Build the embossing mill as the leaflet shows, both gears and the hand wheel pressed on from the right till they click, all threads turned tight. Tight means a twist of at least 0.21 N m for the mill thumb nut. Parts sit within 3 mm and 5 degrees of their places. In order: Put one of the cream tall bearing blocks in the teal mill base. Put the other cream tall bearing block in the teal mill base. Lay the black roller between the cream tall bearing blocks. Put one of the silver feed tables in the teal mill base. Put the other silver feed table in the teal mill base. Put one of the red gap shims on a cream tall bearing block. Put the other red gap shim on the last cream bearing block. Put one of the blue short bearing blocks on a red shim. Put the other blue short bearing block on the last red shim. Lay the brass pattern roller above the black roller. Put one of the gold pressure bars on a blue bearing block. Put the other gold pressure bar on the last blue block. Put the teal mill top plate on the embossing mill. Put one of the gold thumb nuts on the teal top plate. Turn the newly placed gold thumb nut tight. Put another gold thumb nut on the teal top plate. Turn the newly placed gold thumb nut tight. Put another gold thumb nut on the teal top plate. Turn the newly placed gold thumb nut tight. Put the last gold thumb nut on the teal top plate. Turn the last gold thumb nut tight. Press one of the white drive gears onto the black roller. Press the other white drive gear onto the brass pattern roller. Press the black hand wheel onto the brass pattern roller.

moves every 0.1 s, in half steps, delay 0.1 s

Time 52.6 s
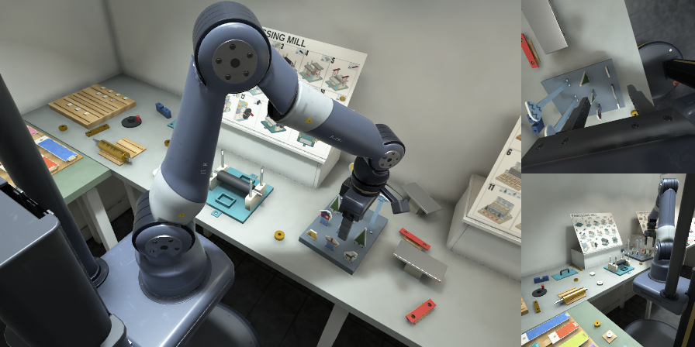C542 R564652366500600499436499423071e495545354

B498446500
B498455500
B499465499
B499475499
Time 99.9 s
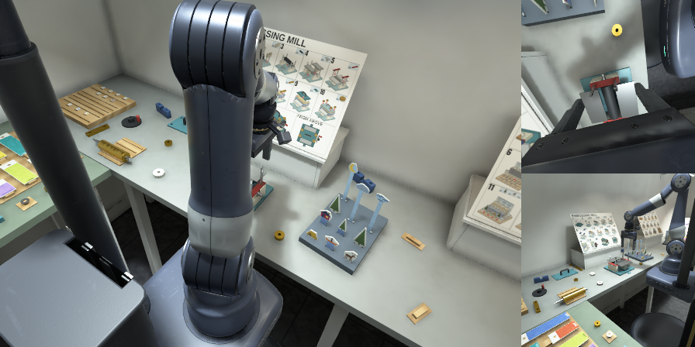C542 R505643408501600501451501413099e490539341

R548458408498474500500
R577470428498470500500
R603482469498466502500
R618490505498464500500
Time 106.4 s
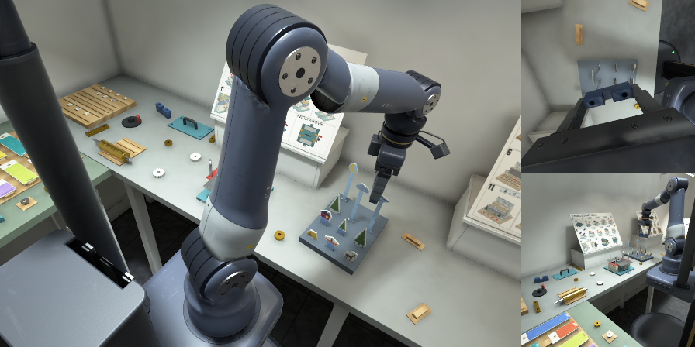C542 R574631380501600501458501409083e506541342

R482542441498522502500
R491534474498512502500
R497518493
R500506498
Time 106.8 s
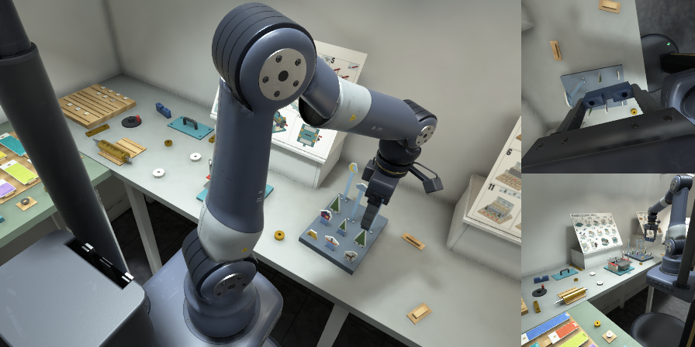C542 R570639369500600499445500416083e502540338

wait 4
R500500500
hold
R500500500
hold
hold
hold
B500506500
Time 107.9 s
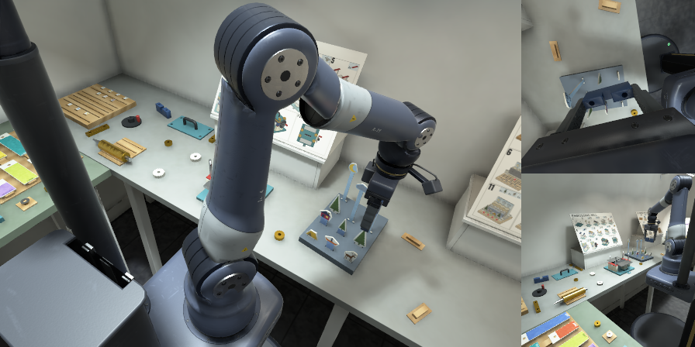C542 R571640369500600499446500416083e503540338

B500516500
B501528500
R495498503500500498500 B501538500
B501547500
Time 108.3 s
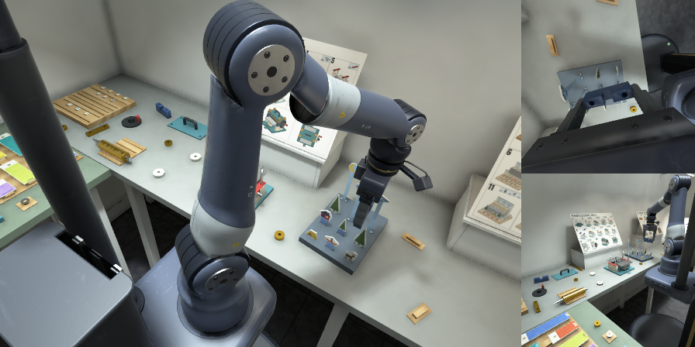C542 R565640372500600500446500416083e498540342

B501555500
B502560500
B502564500
B501564500
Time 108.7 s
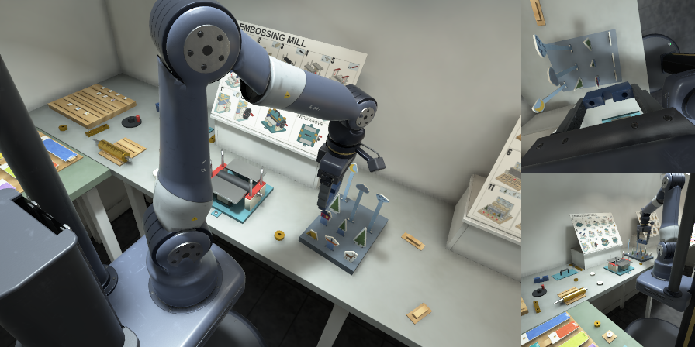C542 R546640386501600500446500416083e478540355

B501565499
B502561499
B502557500
B501549500
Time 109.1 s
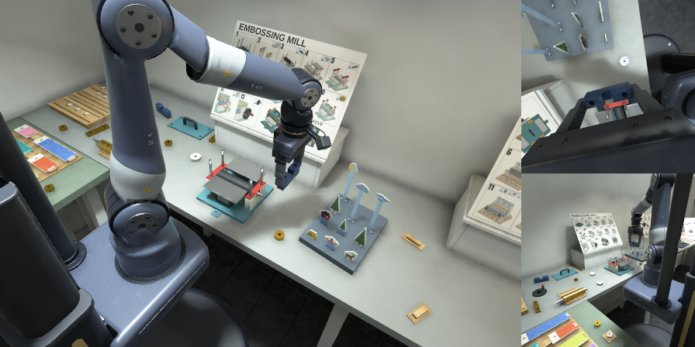C542 R522640402501600500445500416083e455540370

R503500497 B501541500
B501531500
B500520500
B500509500
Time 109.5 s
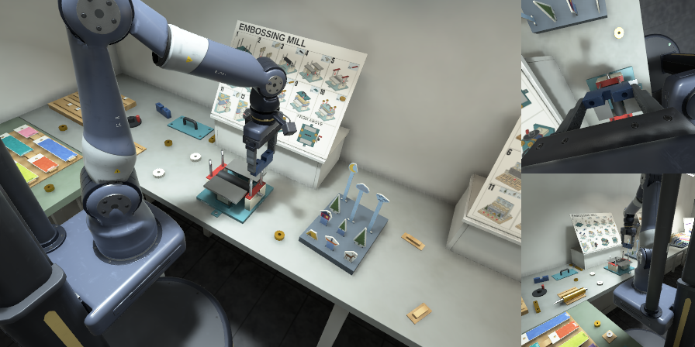C542 R507640412501600500445500416083e440540381

hold
hold
hold
hold
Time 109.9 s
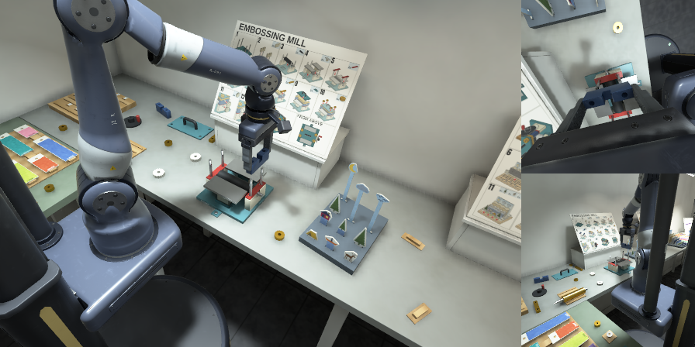C542 R506640413501600500445500416083e438540382

R498506500
R498512500
R498516500
R498514500500498502500
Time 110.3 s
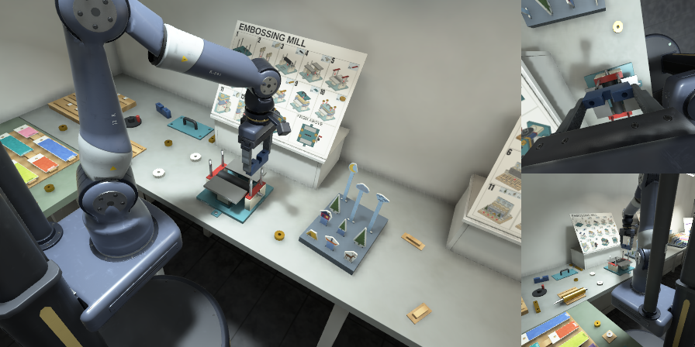C542 R505642414501600500445500416083e438540382

R500508500
hold
hold
hold
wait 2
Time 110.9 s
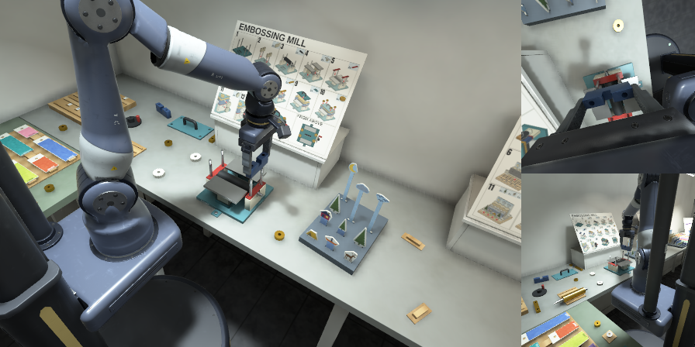C542 R505643414500600500446500416083e440540383

hold
R498506498
R498514498500500498500
R500516498
R500516500
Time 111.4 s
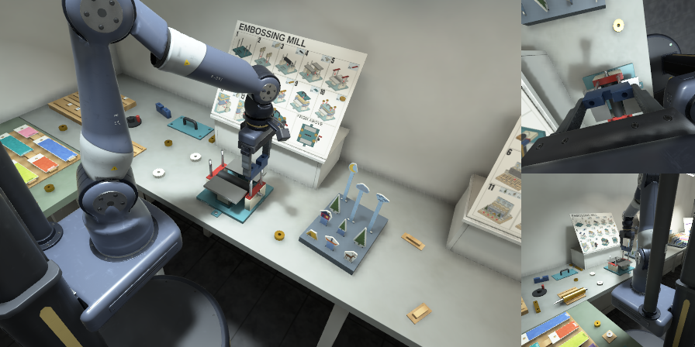C542 R505646413501600500446500416083e440540383

R500516500
R500514500
hold
hold
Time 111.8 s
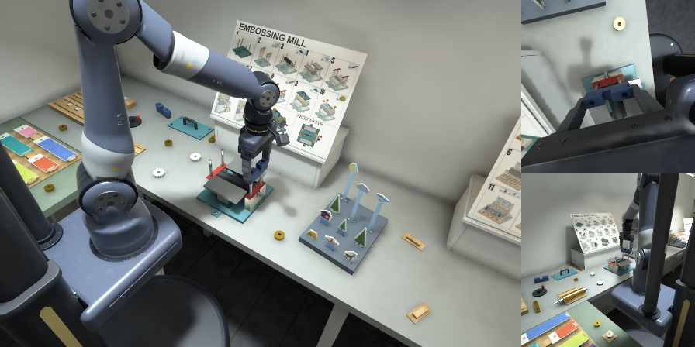C542 R505649413500600500446500416083e442541384

hold
R500512500
R500526500
R498544498
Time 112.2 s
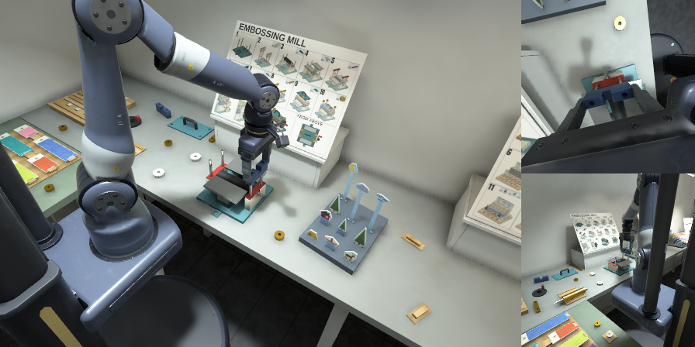C542 R505651413501600500446500416083e443541385

R498556498
R500548500
R500530500
R500516500
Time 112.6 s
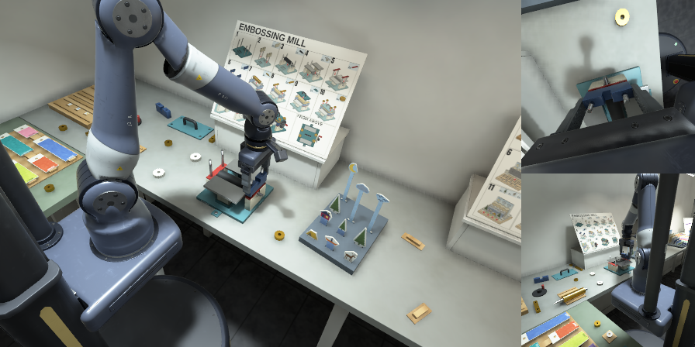C542 R505661413500600500446500416083e449543388

R500504500500500500510
hold
hold
hold
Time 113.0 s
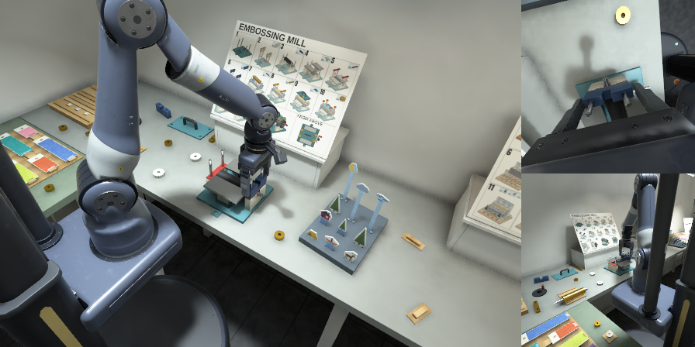C542 R505662413500600500446500416093e451544388

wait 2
R500484498
R498464498
R496438501
R491422506500496500500
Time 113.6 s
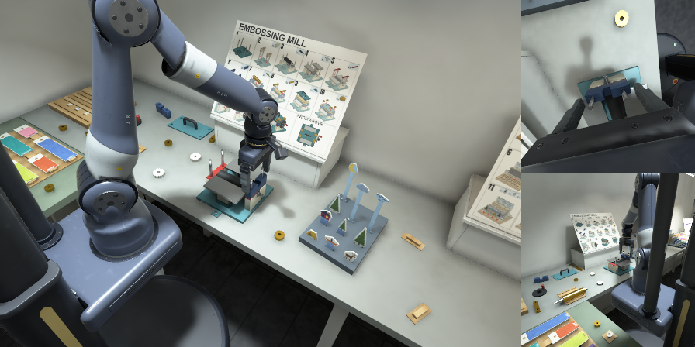C542 R505657413500600500446500416093e448543387

R466428523500490500500
R435446545500484500507
R414468566500480502500
R403484580500476502500
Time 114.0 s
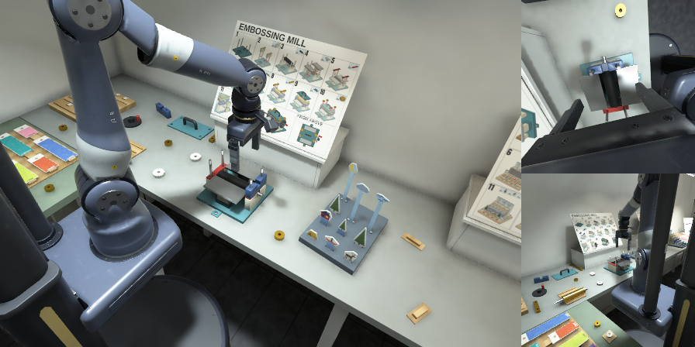C542 R495643421501600500454500411100e435540383

R404498588502472500500
R403504592502468500500
R406510594502466502500
R410514595502466502500
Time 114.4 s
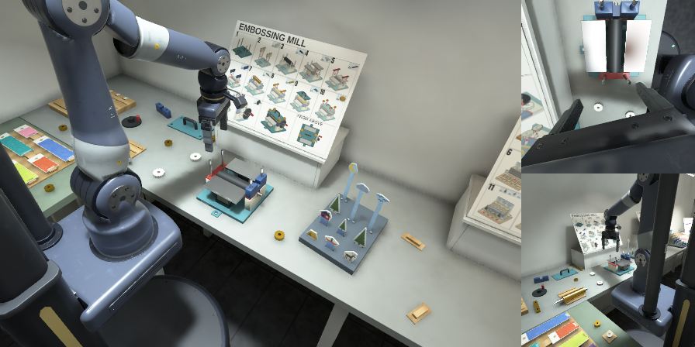C542 R474642440501600500475500403100e429539382

R411516600502464502500
R413516602500462502500
R416518605500460502500
R420520606502460502500
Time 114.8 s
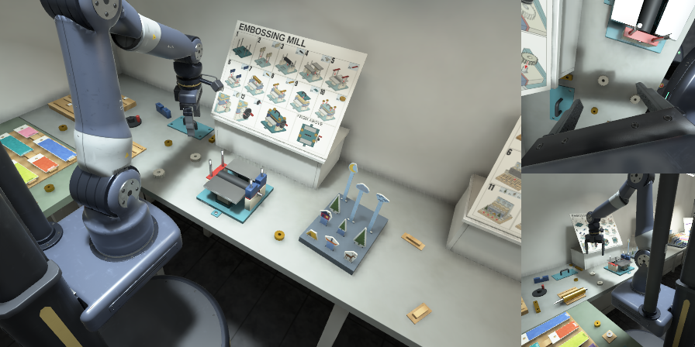C542 R455645462501600499502499400100e430540393

R424522606502462502500
R425524611502462502500
R429524612502462500500
R431524612502464500500
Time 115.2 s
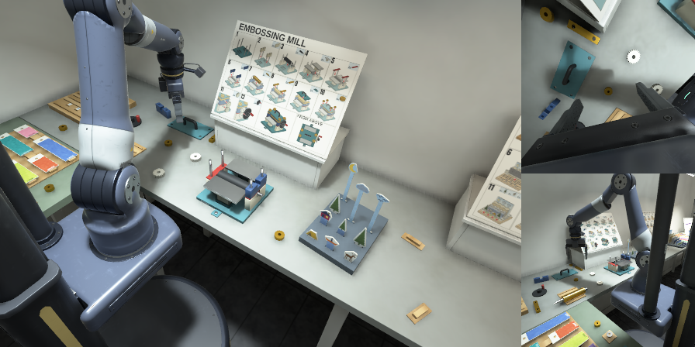C542 R438650485500600499531499405100e429546411

R433528612502464502500
R437530613502466502500
R441534614502470500500
R443538615502472500500
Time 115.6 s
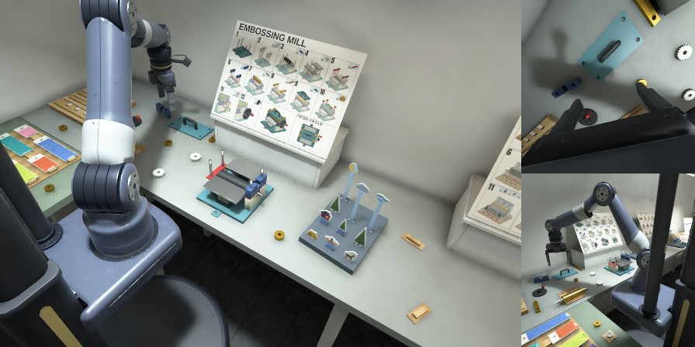C542 R424656510500600499554499416100e424558431

R449544606502476500500
R460548590502482502500
R475544558502488502500
R489534530502492500500
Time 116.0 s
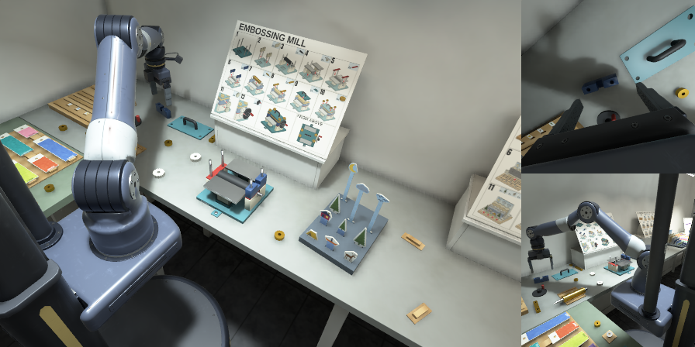C542 R413665531500600499567499426100e419577450

R498518510
R500506502
hold
hold
hold
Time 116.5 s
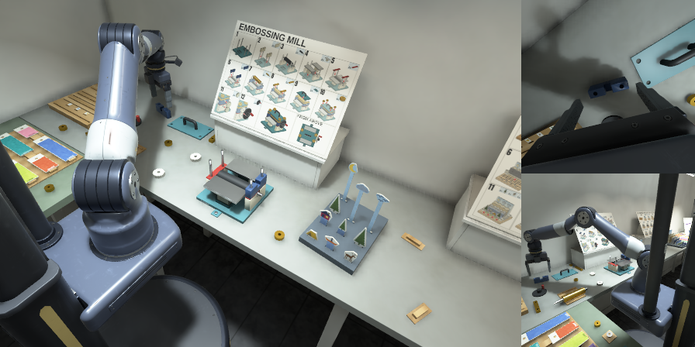C542 R412669534500600500569500427100e418583453

hold
R501498496
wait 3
R503506497
R503516497
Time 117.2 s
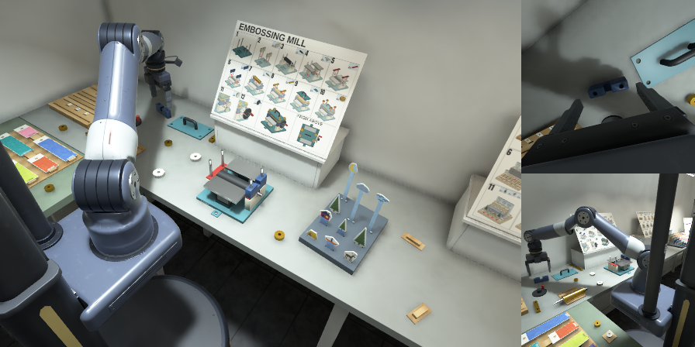C542 R413669533500600500569500427100e418582453

R500530498502500500500
R500538498
R500532498
R500520498
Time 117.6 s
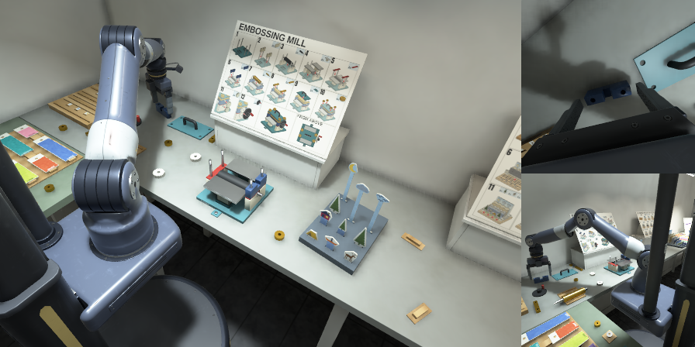C542 R413676533500600500569500427100e418584454

R500508498
R501502496
hold
R500498498500500500473
